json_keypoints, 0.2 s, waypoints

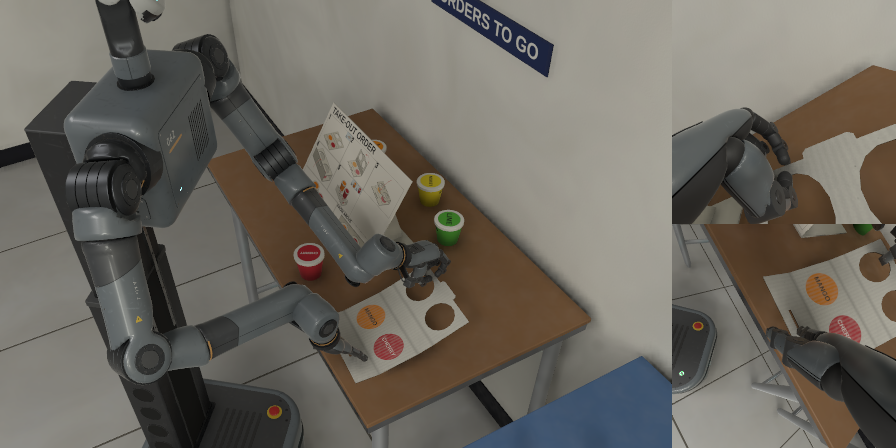R 395 -132 34, -18 -37 -91, 41 81 -41, 47, tips 71 87 86, 34 145 94, 6 156 97, -22 148 93. L 610 176 71, 24 17 -95, -62 -73 -29, 2, tips 18 -31 108, 25 -53 109, 6 -45 63, -14 -42 57. Base. Camera 665 -997 1287, -18 72 -67, 98 21 -4
{"right": {"points": [416.6, -87.8, 143.2, 381.3, -159.5, 47.6, 409.0, -105.2, 20.1], "thumb": [70.9, 87.3, 86.2], "index": [33.6, 144.9, 94.1], "middle": [5.6, 156.3, 97.4], "ring": [-22.3, 147.9, 92.5]}, "left": {"points": [581.0, 155.0, 185.9, 603.3, 167.5, 68.1, 616.9, 183.7, 74.5], "thumb": [17.5, -30.6, 108.3], "index": [24.5, -53.5, 108.9], "middle": [5.6, -45.0, 63.1], "ring": [-13.5, -42.4, 56.5]}, "base": [0.0, 0.0, 0.000]}

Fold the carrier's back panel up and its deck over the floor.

{"right": {"points": [417.2, -86.9, 138.3, 379.8, -161.2, 45.4, 407.2, -107.4, 15.7], "thumb": [71.2, 87.3, 86.0], "index": [33.8, 145.9, 92.5], "middle": [5.6, 158.1, 92.6], "ring": [-22.2, 147.9, 92.6]}, "left": {"points": [557.4, 137.7, 208.8, 594.6, 161.1, 96.7, 606.0, 175.1, 105.2], "thumb": [18.7, -41.5, 103.2], "index": [23.6, -43.8, 102.6], "middle": [5.6, -45.0, 62.8], "ring": [-13.4, -42.5, 56.4]}}
